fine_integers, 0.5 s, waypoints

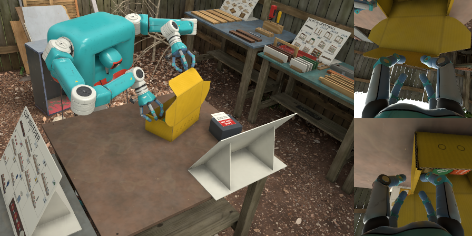R 482 -116 861, 57 2 -82, 57 71 41, 42, tips 0 -28 123, 28 0 123, 0 27 123, -28 0 123. L 518 76 1059, 72 -36 -60, -24 67 -70, 46, tips 0 30 123, 29 0 123, 0 -29 123, -30 0 123. Base. Camera 1150 -1198 1706, -38 74 -55, 86 51 9
48207,-11619,86083,9634,23798,3257,4151,0,-2766,12285,2840,0,12289,0,2725,12260,-2822,0,12277,51822,7556,105858,-6811,22414,-8080,4575,0,2974,12318,2927,0,12306,0,-2941,12309,-2951,0,12294,0,0,0

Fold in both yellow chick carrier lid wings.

48897,-17056,94847,4295,26452,4470,4258,0,-2871,12239,2826,0,12314,0,2763,12281,-2729,0,12282,52928,16795,105035,-579,25937,-7292,4352,0,2798,12322,2831,0,12306,0,-2861,12307,-2874,0,12295,12,0,2
